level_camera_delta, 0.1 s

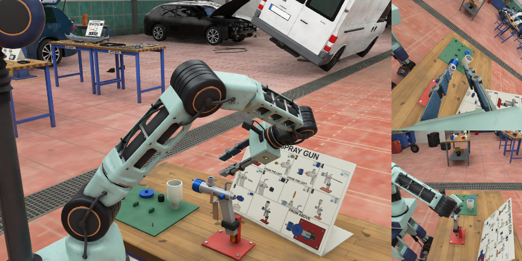R 90 470 1131, -64 60 48, 3 -60 80, 42. Base. Camera 743, 0 31 95, 100 0 0

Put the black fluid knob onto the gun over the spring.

R459496540502475462500
